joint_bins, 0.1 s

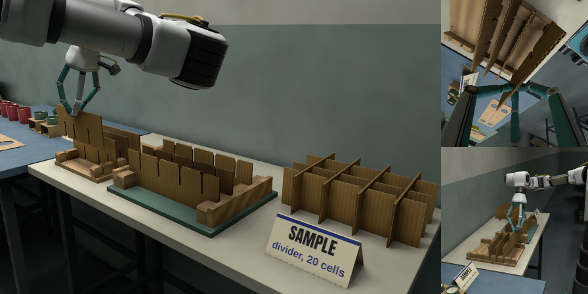R joints 75 20 -74 105 -98 78 77, 401 173 168, -3 45 -89, -100 -7 0, 0, tips 0 -7 198, 4 4 199, -4 4 199. Torso joints 357. Camera -45 -765 380, 71 64 -30, 67 -74 1

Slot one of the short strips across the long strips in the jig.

127 136 131 125 138 133 105 46 128 128 128 128 128 128 128 128 128 128
